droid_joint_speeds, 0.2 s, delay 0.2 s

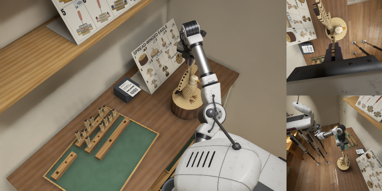R joints 84 112 -70 46 -96 112 -130, 556 -567 1253, 1 -19 -98, -100 -5 0, 6. Torso joints 671. Base. Camera 123 341 2209, 39 -49 -78, -79 -61 -1

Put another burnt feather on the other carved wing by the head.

[-0.06, 0.00, -0.03, -0.07, -0.02, -0.01, -0.02, 1.00, 0.000, 0.000, 0.000, 0.00]
